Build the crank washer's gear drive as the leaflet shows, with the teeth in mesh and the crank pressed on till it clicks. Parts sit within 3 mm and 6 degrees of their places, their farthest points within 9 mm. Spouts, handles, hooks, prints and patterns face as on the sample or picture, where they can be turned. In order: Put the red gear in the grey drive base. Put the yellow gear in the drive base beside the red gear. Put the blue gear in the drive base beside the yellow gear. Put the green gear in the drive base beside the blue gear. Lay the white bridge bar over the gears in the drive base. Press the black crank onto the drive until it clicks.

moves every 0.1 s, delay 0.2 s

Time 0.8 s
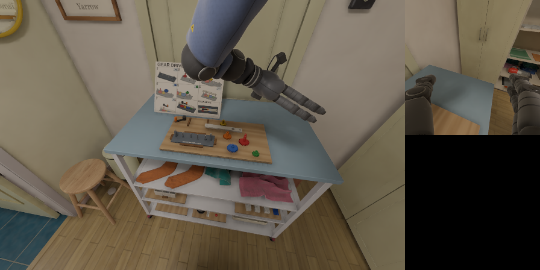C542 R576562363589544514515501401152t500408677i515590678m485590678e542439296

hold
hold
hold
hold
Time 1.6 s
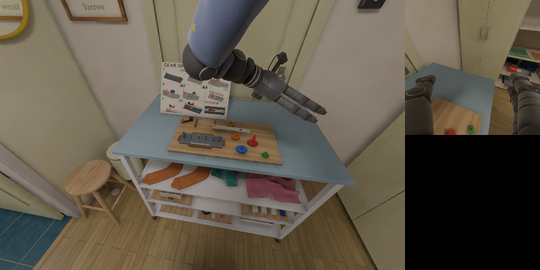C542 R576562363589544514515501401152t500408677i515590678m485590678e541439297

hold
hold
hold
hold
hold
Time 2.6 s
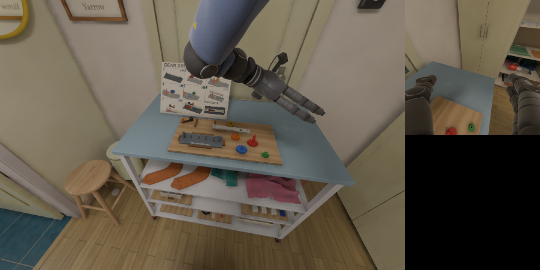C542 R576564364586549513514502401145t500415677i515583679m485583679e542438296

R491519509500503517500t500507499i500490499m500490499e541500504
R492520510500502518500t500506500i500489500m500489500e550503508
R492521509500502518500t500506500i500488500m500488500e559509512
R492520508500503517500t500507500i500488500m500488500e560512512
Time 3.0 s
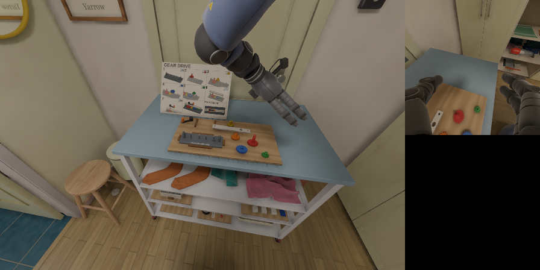C542 R572574368572568510510505401121t500426677i515569678m485569678e557438297

R492520508499503517500t500508500i500488500m500488500e554513510
R491520509499503518500t500508500i500488500m500488500e553515509
R491520509500503518500t500509500i500488499m500488499e561523512
R492520509500503517500t500509500i500488494m500488494e568531515
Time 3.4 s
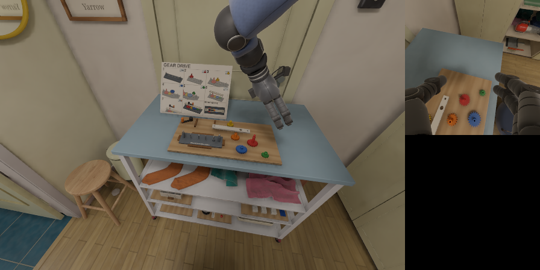C542 R568584372553585506503505400097t500435677i515554678m485554678e581443301

R493521509499503517500t500509500i500488488m500488488e569538516
R492521509499503518500t500509500i500487484m500487484e563537511
R491521508499503518500t500510498i500489488m500489488e560540509
R491520507499503517500t500512491i500491494m500491494e559545509
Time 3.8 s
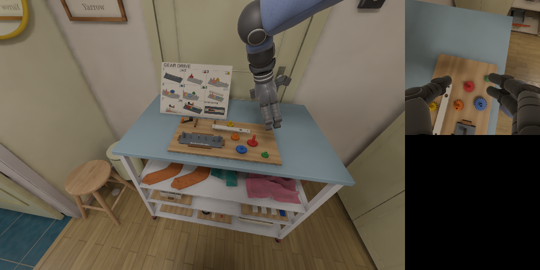C542 R564594376529596503497504400068t500446677i515537666m485537666e608457306

R493520508499503516500t500512487i500498499m500498499e551542506
R494518507499503515500t500512485i500497500m500497500
R495512504499502511500t500511490
R496505502500501506500t500508495
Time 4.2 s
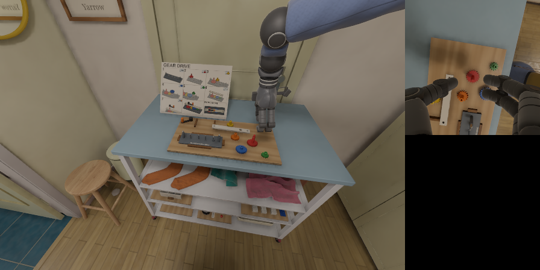C542 R561603380506600500492501400045t500462663i515530660m485530660e628474308

R497501500t500498504i500498499m500498499
R498499499t500502502i500492497m500492497
Rt500499499i500499500m500499500
Rt500502497i500502501m500502501
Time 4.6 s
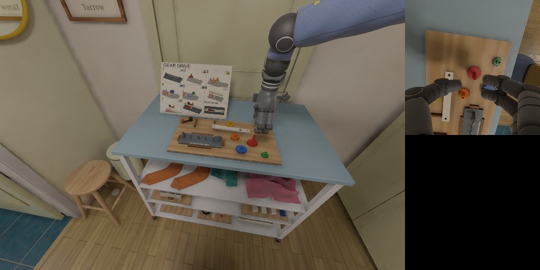C542 R560605380500600500491500400036t500467662i515526659m485526659e632477308

Rt500502498
hold
Rt500502500
hold
hold
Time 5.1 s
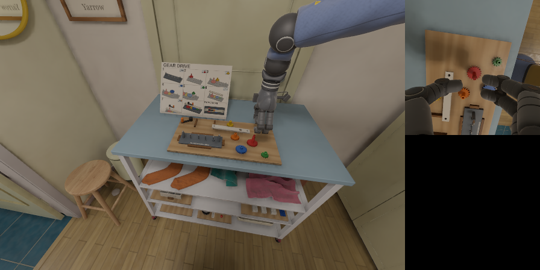C542 R560605381500600500491500400034t500471659i515527660m485527660e632477308

hold
R498498499
R497498499
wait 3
R495502497500497500500t500505500i500495500m500495500
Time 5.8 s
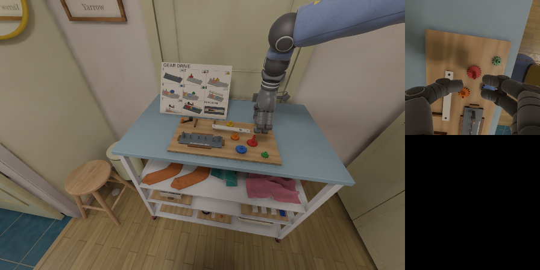C542 R559604380500600500491500400034t500471659i515527660m485527660e632477308

R492507495500494501500
R493515496500495500500t500504500i500495500m500495500
R496523497500498500500t500503500i500495500m500495500
R498527499i500495500m500495500e501515512
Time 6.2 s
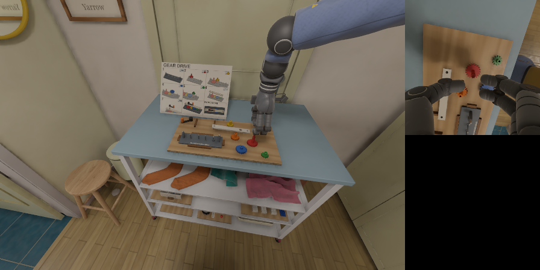C542 R557608379500600500497500400025t500475659i515523660m485523660e632478310

R499526499t500503500i500495500m500495500e502516511
R498523499t500504500i500495500m500495500e508524512
R499520499t500504500i500495500m500495500e512530512
R500513499t500504500i500495500m500495500e509522508
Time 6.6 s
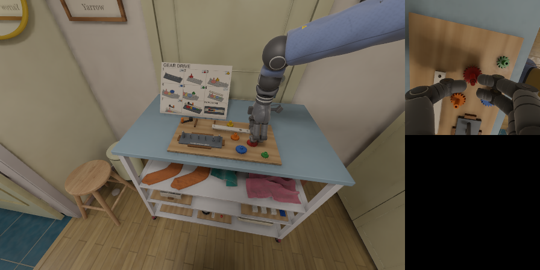C542 R557620379500600500497500400016t500479659i515517660m485517660e633486315

R499506499t500504499i500495500m500495500e504511504
Rt500504499i500495500m500495500
Rt500504500i500495500m500495500
Rt500500499i500499500m500500499
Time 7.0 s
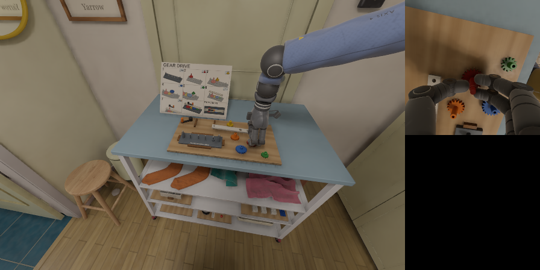C542 R557624379500600500497500400005t500483659i515511660m485511660e635491317

Rt500501498i500499498m500500499
Rt500502498i500498498m500500499
Rt500503499i500497499m500498500
Ri500497499
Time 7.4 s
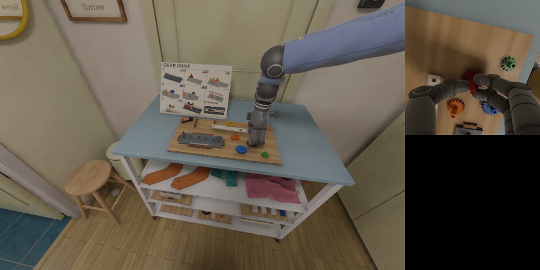C542 R557624379500600500497500400004t500484658i515511660m485510659e635491317

hold
Rt500503499i500496498
R499493499
R496486500500499500500m500499499
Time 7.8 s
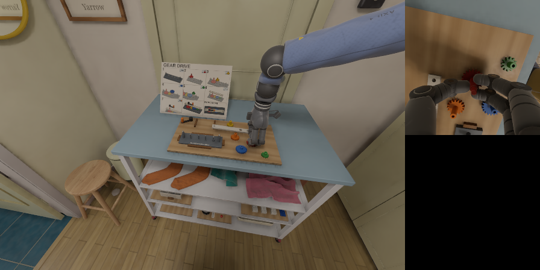C542 R557624379500600500497500400002t500485658i515511660m485508659e635491317

R484477501
R471472502499498499500
R459474504499497499500e469485512
R452481504e465489516
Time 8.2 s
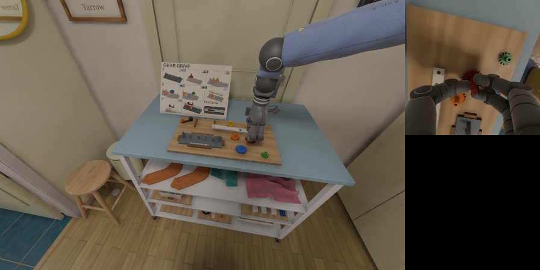C542 R551615380500600499499499400001t500485658i515511660m485507659e630487318

R449485504500498500500e464493518
R448487505e462495519
R448490504500499500500e461498519
R448493504499498500500e460500519
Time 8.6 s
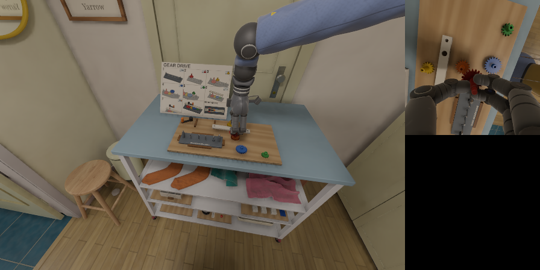C542 R529609382501600499502499400001t500485658i515511660m485507658e614481325

R447495504e459502519
R447496505500498500500e458503518
R447499504e457505517
R448502504500498500500e457507517
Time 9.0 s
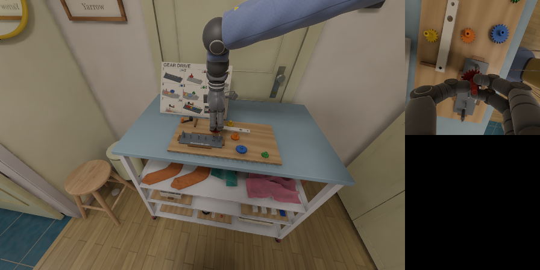C542 R507606384501600498504498400001t500485658i515511660m485507658e594481333

R455507504500498500500e462510516
R465510503500498500500e470511513
R479509501e483509508
R492506500500499501500
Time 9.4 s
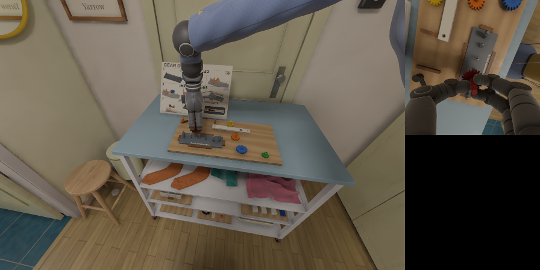C542 R488610386502600497507497400001t500485658i515511660m485507658e577484339

hold
hold
R499499499501500500500
hold
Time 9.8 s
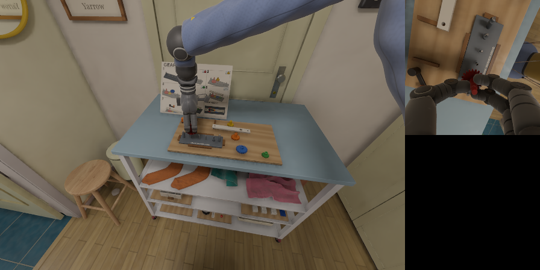C542 R486611386501600497508496400001t500485658i515511660m485507658e576485340

hold
hold
R499499499
R497501499499500499500
R495502499499500498500
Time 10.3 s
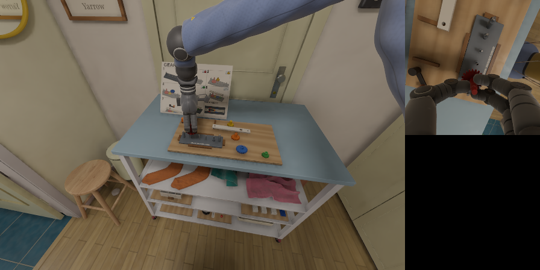C542 R486611386501600497508497400001t500485658i515511660m485507658e576485340

R494503499499499498500
R496503499499499498500
R498504499
R499504499
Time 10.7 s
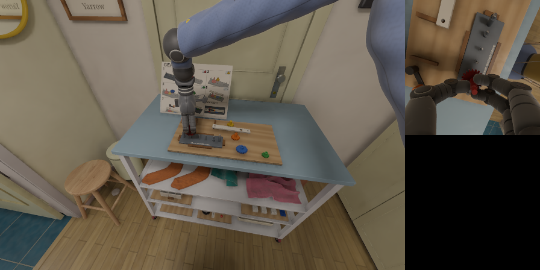C542 R484613386504600495509495401001t500485658i515511660m485507658e572486341

R499504499
R499505499
R498505499
R498505499
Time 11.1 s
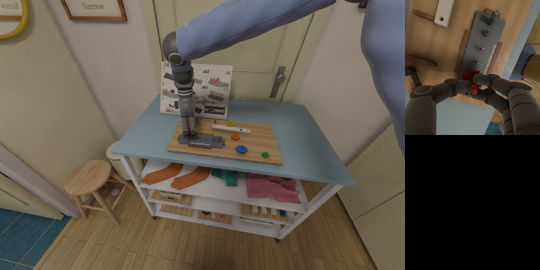C542 R484616386504600495509495401001t500485658i515511660m485507658e571487342

R499504500
R499504500
R499505499
R499505499
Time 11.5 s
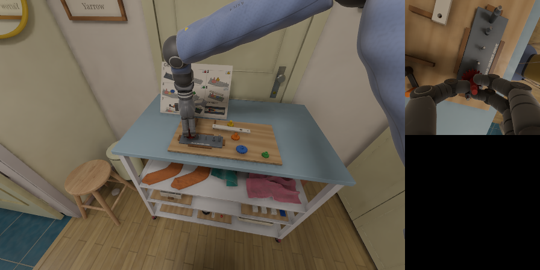C542 R484618386504600495509495401001t500485658i515511660m485507658e571489343

R499504499
R499504499
R499504499
R499502499t500502500i500495497
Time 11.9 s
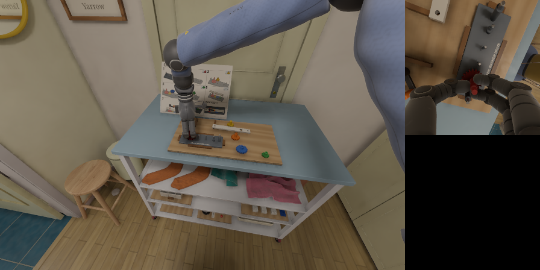C542 R484620386504600495509495401001t500485658i515511660m485507658e571490344

hold
hold
Rt500501499i500496498
R499498499t500501500i500499500
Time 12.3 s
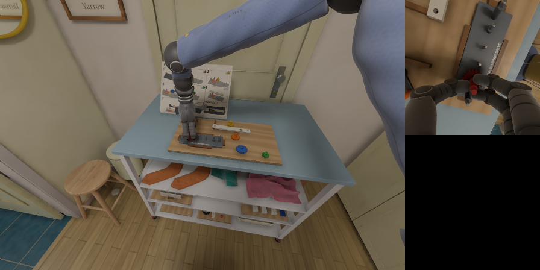C542 R484621386504600495509495401001t500485659i515510660m485507658e571491344

R499497499t500499500i500501500m500501500
Rt500498500i500502500m500503500
R499496500t500496499i500503499m500504500
R499495500t500496499i500504499m500505500
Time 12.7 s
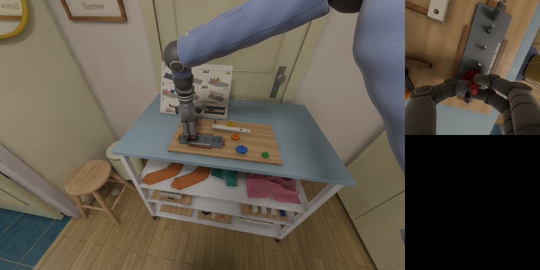C542 R484621386504600495509495401003t500484659i515512661m485508658e571490344

Rt500489501i500512500m500514501
Rt500493500
Rt500495500m500510501
Rt500499500
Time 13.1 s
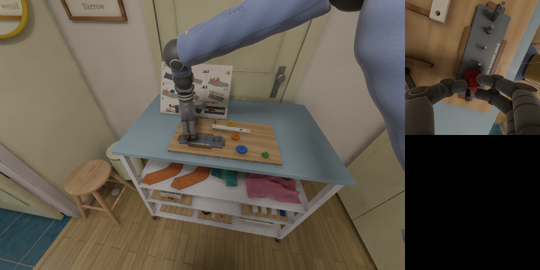C542 R484620386504600495509495401023t500475659i515522660m485520659e571490343

hold
R499496499
R499491499500499500500
R500484500500495500500
